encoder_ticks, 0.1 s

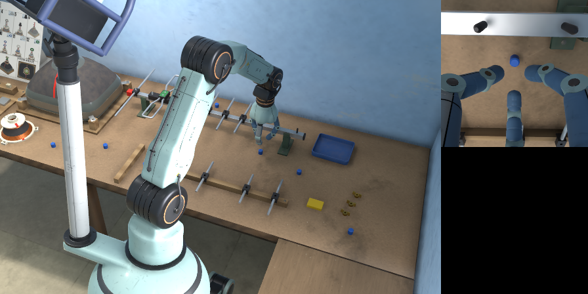R joints 14 21 98 5 49 101, 477 -119 796, 1 1 -100, -47 -88 -1, 28, tips 0 -22 147, 19 11 147, -20 11 147. Torso joints 110. Base. Camera -751 -471 1915, 68 28 -68, 38 -92 0
2210,2290,3163,2101,2601,3199,28,0,-22,147,19,11,147,-20,11,147,110,0,0,2048

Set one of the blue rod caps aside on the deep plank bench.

2208,2302,3171,2096,2580,3218,28,0,-22,147,19,11,147,-19,11,147,110,0,0,2048
